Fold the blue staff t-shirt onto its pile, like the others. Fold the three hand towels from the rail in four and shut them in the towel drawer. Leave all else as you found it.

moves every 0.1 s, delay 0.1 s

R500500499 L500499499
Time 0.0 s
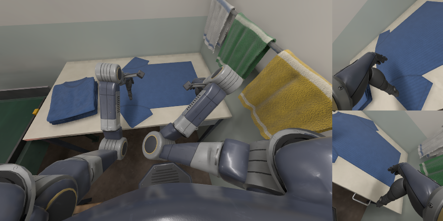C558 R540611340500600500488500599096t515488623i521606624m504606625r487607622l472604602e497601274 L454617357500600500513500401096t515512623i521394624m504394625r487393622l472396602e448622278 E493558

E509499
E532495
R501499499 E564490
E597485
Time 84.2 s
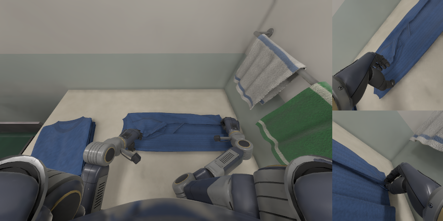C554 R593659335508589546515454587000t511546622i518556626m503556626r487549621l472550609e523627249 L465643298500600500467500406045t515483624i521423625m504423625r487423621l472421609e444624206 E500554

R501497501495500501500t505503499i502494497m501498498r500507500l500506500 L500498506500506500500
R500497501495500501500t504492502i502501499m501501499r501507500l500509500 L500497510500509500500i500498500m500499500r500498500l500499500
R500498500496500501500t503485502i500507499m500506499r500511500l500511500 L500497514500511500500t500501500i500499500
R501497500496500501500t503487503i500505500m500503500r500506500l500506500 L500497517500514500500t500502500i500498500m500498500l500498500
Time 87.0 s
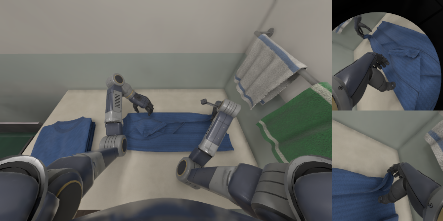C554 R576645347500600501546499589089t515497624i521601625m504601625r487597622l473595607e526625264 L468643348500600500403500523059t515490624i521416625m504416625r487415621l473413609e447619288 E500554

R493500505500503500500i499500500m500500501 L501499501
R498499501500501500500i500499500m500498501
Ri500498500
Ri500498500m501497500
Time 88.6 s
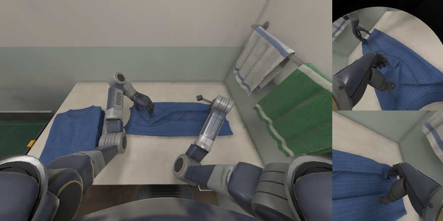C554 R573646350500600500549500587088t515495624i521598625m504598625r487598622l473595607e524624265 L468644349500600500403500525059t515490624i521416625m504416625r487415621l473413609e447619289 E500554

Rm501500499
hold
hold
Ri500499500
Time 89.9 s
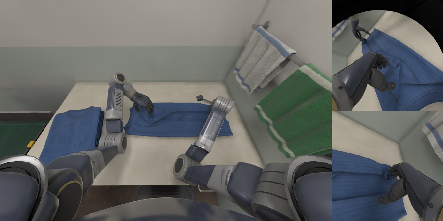C554 R573646349500600500549500587088t515495624i521598625m504598625r487598622l473595607e524624265 L468643349500600500403500525059t515490624i521416625m504416625r487415621l473413609e447619289 E500554

R499499500500501500500i500499500m500499500 L501500499
R498500503500502500500t500503500i500497500m500497500r500498500l500502499 L501502500
R497500506500505500500t501507501i500497501m500498500r500495500l500499501 L502505501
R496500509500507500500t500503500i500497500m500497500r500497500 L504507502
R494501512500509500500t500504500m500499500r500495500l499498501 L505508502500499500500
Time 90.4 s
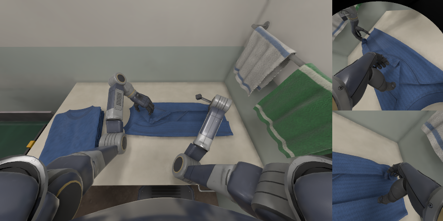C554 R572646351500600500554500584081t515500625i521596626m504596625r487595622l473594607e522622267 L469645349500600500403500525060t515490624i521416625m504416625r487415621l473413609e448619289 E500554

R493502514500512500500t500512501i499493501m500497500 L506510503
R493503514500512500500t500503500i500496500m500495500r500495500l500497501 L505511503
R493503514501512500500t500501500r500495500l500496501 L505510503501499500500
R494504513501512499500t500499499m500495500r500495500l500496501 L504510502
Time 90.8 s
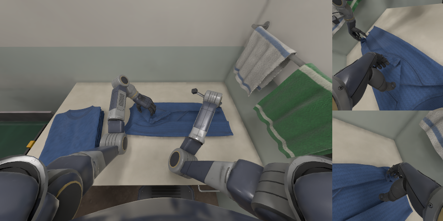C554 R569647358499600499568501574069t515506625i521590626m504592625r487590622l472591608e519618272 L471650351500600500403500524060t515490624i521416625m504416625r487415621l473413609e449619289 E500554

R494505511500512499500t500505500i500497500m500495500r500495500l500494501 L504510502500499500500
R495505509500512500500t500502500m500495500r500495500 L503509501
R497506508500512500500t500506500i500493500m500495500r500495500l500495500 L502507501
R498507507500513500500t500507500i500491500m500495500r500495500l500497500 L501507500500499500500
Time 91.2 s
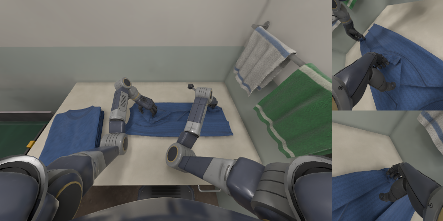C554 R567649363500600500580500560063t515508625i521587626m504586625r487583622l472584610e517615276 L473654352500600500403500523060t515490624i521416625m504416625r487415621l473413609e449619288 E500554

R499507506501512500500t500508500i500491500m500495500r500495500l500497500 L501507499
R500508504501510500500t500503500i500496500m500495500r500496500l500496500 L500507498
R500509503500508500500t500503500i500495500m500495500r500495500 L500506499
R499511503500506500500t500504500m500495500l500497500 L500506499
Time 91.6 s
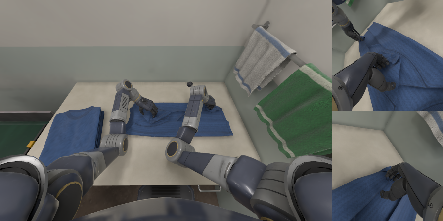C554 R566653366500600500589500545048t515516625i521578626m504580626r487578622l472579610e517613279 L473658352500600500402500522060t515490624i521416625m504416625r487415621l473413609e449620288 E500554

R500512503500506500500i500496500m500495500r500496500l500496500e501495507 L500506499
R501511502500505500500t500504499i500496499m500498499r500494500l500493500 L500504499
R500509500500504501500t501513497i500492498m500496499r500494500l500493500 L501503499
R500507499500503501500t501520496i499488498m500494499r500495500l500495500
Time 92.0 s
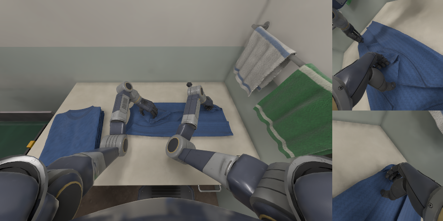C554 R566658367500600500593500537037t515521624i521572625m504575625r487571622l472573610e518612281 L473660352500600500402500522059t515490624i521416625m504416625r487415621l473413609e449620287 E500554

R500504499500502500500t501515497i499491499 L500501499m500499500
Rt500506499m500496500r500496500l500496500 L500502499
Rt500498501m500497500r500495500l500495500 Li499499500
Rt499495502i500500501r500495500l500495500
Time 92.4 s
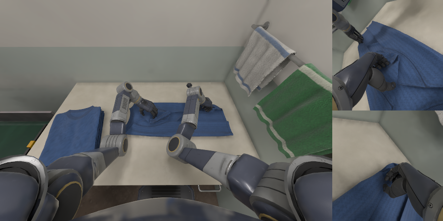C554 R566660368500600500594500535013t516537621i520561624m504569624r487566622l472568610e518612282 L473660352500600500402500522059t515490624i521416625m504416625r487415621l473413609e449620288 E500554

Rt499495502i501501501r500496500
Rt500495502m500499501l501497500 Lt501500500
R502500499t500497501r500498500 Lm500498501
R503500499m500498500r500498500l500498500 Lt501501500
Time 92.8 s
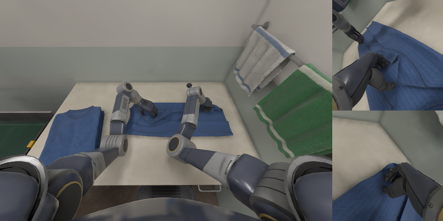C554 R566660368500600500594500535019t515531624i521562625m504567625r487561622l472563610e518612282 L473660352500600500402500522059t515490624i521416625m504416625r487415621l473413609e449620288 E500554

R507500499m500498500l500498500
R510500499t500499500
R514500500r500499500
R518500500t500499500
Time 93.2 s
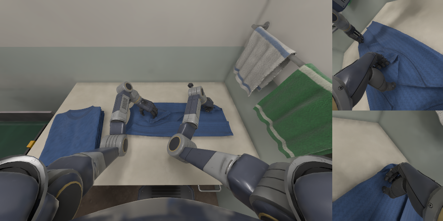C554 R569660368500600500594500535018t515530624i521562625m504564624r487559622l473561610e520612283 L473660352500600500402500522060t515491624i521416625m504416625r487415621l473413609e449620288 E500554

R519500499 Li500499501
R520500499i500501501
R520500499
R520500499 Li500497500r500501500l500501500
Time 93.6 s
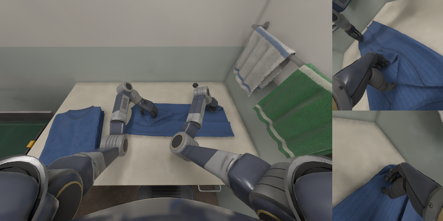C554 R578660368500600500594500535021t515527624i521561625m504564624r487559622l473561610e523612285 L473660352500600500402500522062t516491624i521415626m504414626r487415621l473413609e449620288 E500554

R519500499 Lt500495500i500501500m500502500r500504500l500504500
R520500499i500501500 Lt500489499i500505499m500505499
R520500500e506497508 Lt500482498i500509499m500508499
R521500500e506497509 Lt500485498i500509499m501508499r500503500l500502500
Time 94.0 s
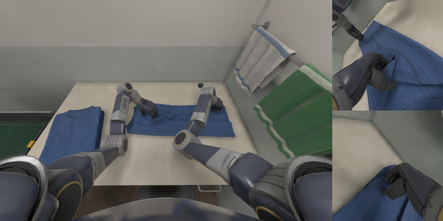C554 R585660368500600500594500535024t516523625i521561625m504564624r487559622l473561610e526612288 L473660352501600500402501522054t516483624i520416625m504414625r487418621l473417609e449620288 E500554

R521500499e508498508 Lt500493500m501508500r500505500l500504500
R519501499 Lt500500501i500505500m500508500r500507500l500506500
R518500499 Lt500503501m500507500r500506500l500506500
R518500499 Lt500503500r500505500l500505500
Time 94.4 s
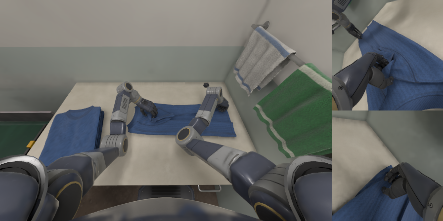C554 R594660368500600500594500535019t515528624i521561625m504563624r487559622l473561610e529611291 L473660352500600500402501522039t516474624i520422625m504420625r487424621l473422609e449620287 E500554

R519500500 Lt500503500m500506500r500504500l500504500
R519500500 Lt500503500m500505500
R515500499
R512500499 Lt500502500
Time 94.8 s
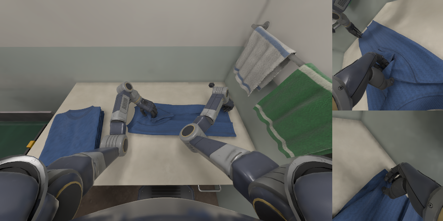C554 R602660368500600500594500535020t515528624i521561625m504565625r487559622l473561610e533610293 L473660352500600500402501522041t515478624i520423625m504422626r487429621l473427609e449620287 E500554

R509500499
R505500500 Li501500500
Lt500501500
R501499499
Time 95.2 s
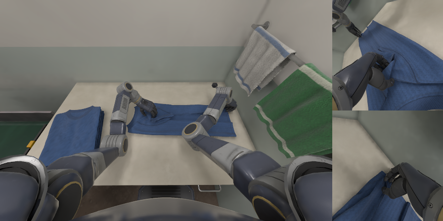C554 R605660368500600500594500535019t515528624i521560624m504565625r487559622l473561610e534610294 L473660352500600500402501522042t515479624i521423625m504422626r487429621l473427609e449620287 E500554

Lm500503499
R500500499
hold
Lm500503500
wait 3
Lt500501501
hold
Ri500503501m500501500r500501500l500501500 Lt500501500m500502499r500499500l500499500
R501499499t500497500i500508501m500504500r500507500l499507500 L498501499t500505500i500497500m500499500r500493501l500495500
R501498499t500493500i500512501m500507500r500509500l500511500 Lt500508500i500494500m500495500r500488500l500488500
R501498499t499491500i500514500m500508500r500513500l500510500 L498501499t500511500i500492500m500493500r500487500l501488500
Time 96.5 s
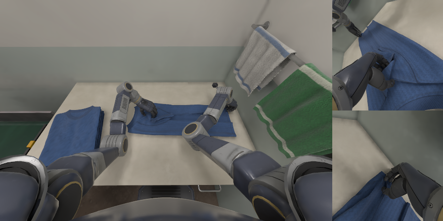C554 R606659368500600500594500535027t516525624i521564625m504569625r487565622l472567610e534610294 L473660352500600500402500522051t515485624i521420625m504419625r487422622l472421610e449620287 E500554

R501498499i500511500r500510500l501509499 L498501498t500507500l500491500
R501498499t499493500i500511500m500504500r500508500l500508500 Lt500505500i500494500m500495500r500494500l500494499
R500498500t500494500m500503500r500505500l500506500 L499500498t500504500i500494500m501495500r500496500l500496499
R500497500t500497500i500502500 L499500499l500498500
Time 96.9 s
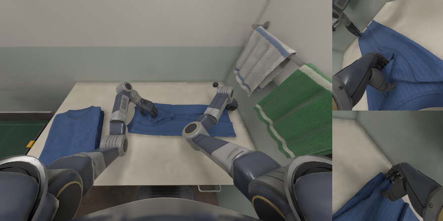C554 R606659368500600500594500535046t515516624i521578625m504576625r487576622l472578610e534610295 L472660352500600500402500522066t515493624i521412625m504412625r487412622l473410609e448620287 E500554

R500497499i500501500m500503500r500503500l500503500 Lt500503500i501495500m501496500r500498500l500498500
R501497499 L499500499
R501494499t500497500i500503500m500504500r500505500l500505500 Lt500501500
R501487498 Lm500500501
